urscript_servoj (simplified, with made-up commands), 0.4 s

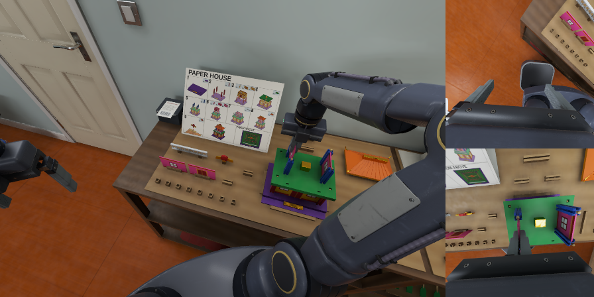R joints 7 5 -9 107 -21 65 26, 367 -356 228, 0 0 -100, -55 -83 0, 2. L joints -17 -8 -8 100 -21 91 9, 324 278 362, 0 0 -100, 0 -100 0, 110. Torso joints 478. Base. Camera 44 -22 727, 60 -18 -78, -29 -96 0
right: servoj([0.1136, 0.0805, -0.1579, 1.8605, -0.3624, 1.1341, 0.4571])
right: rq_move(250)
left: servoj([-0.2925, -0.1387, -0.1333, 1.7465, -0.3640, 1.5907, 0.1645])
left: rq_move(0)
set_torso([0.478])
set_base([0.000, 0.000, 0.0000])

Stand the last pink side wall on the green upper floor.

right: servoj([0.1358, 0.1296, -0.1755, 1.9189, -0.3703, 1.0176, 0.4590])
right: rq_move(255)
